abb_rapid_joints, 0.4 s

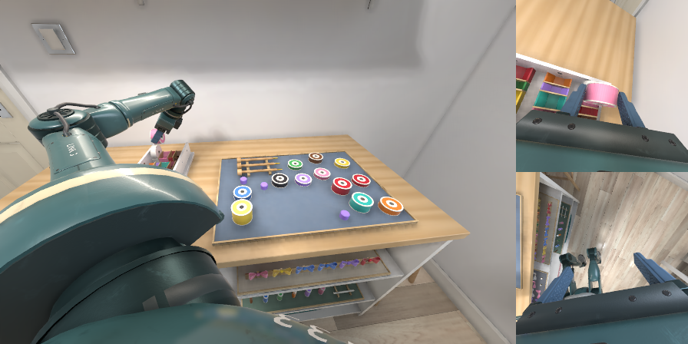R joints -15 136 41 93 -44 102 -148, 379 -295 1107, 0 0 -100, 0 -100 0, 110. L joints 68 100 -66 78 -129 105 -58, 200 775 906, -44 53 -72, 56 79 25, 56. Torso joints 244. Base. Head 49 37. Camera 87 65 1186, 53 60 -60, 75 -66 0
T_ROB_R: MoveAbsJ [-15.1,135.8,41.3,93.3,-43.9,102.0,-148.3], vmax, fine, tool0;
T_ROB_R: g_MoveTo 110.0;
T_ROB_L: MoveAbsJ [67.7,100.2,-65.9,78.1,-129.4,104.8,-57.6], vmax, fine, tool0;
T_ROB_L: g_MoveTo 56.4;
Set_torso [243.5];
Set_base [0.0,0.0,0.0];
Set_head [48.8,37.0];

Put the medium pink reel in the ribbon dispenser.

T_ROB_L: MoveAbsJ [66.0,100.1,-69.0,78.1,-127.1,101.1,-54.4], vmax, fine, tool0;
T_ROB_L: g_MoveTo 46.5;
Set_base [-0.1,-0.1,0.0];
